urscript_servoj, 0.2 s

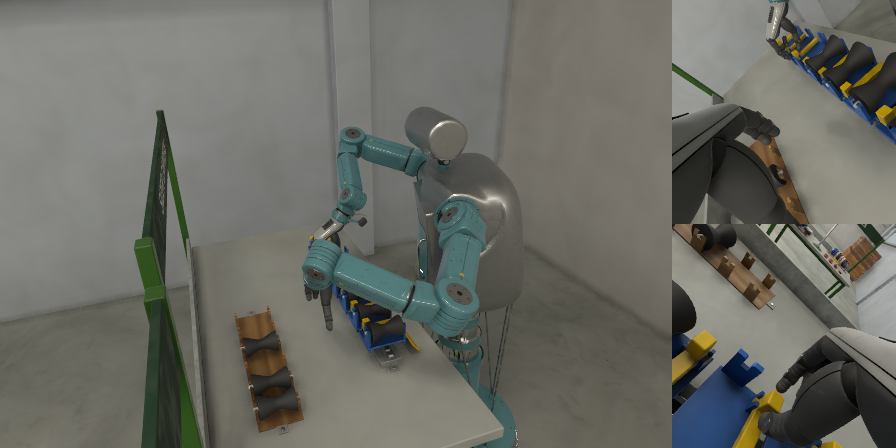R joints 117 23 -116 124 52 -62 96, 449 -29 95, 1 1 -100, 94 33 2, 15, tips 15 26 124, 15 68 126, 6 43 73. L joints 56 75 -25 94 111 -92 -52, 439 401 190, 0 0 -100, -34 94 0, 96, tips 15 21 118, 21 -114 120, 5 -114 121. Torso joints 275. Base. Camera 345 1341 849, 4 -91 -42, -100 -2 -5
servoj([2.0506, 0.4052, -2.0284, 2.1689, 0.9112, -1.0901, 1.6789]) # right
rq_move(215) # right
set_thumb([0.015, 0.026, 0.124]) # right
set_index([0.015, 0.068, 0.126]) # right
set_middle([0.006, 0.043, 0.073]) # right
servoj([0.9714, 1.3043, -0.4374, 1.6455, 1.9450, -1.5978, -0.9001]) # left
rq_move(0) # left
set_thumb([0.015, 0.021, 0.118]) # left
set_index([0.021, -0.114, 0.120]) # left
set_middle([0.005, -0.114, 0.121]) # left
set_torso([0.275])
set_base([0.000, 0.000, 0.0000])

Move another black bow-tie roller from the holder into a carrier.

servoj([2.1430, 0.4744, -2.0173, 2.2116, 1.0066, -1.0721, 1.6218]) # right
set_thumb([0.015, 0.025, 0.124]) # right
set_middle([0.006, 0.044, 0.073]) # right
servoj([0.9418, 1.3158, -0.4326, 1.6315, 1.9275, -1.5596, -0.9579]) # left
set_thumb([0.015, 0.010, 0.124]) # left
set_index([0.021, -0.101, 0.125]) # left
set_middle([0.005, -0.101, 0.125]) # left
set_torso([0.276])
set_base([0.000, 0.000, 0.0001])
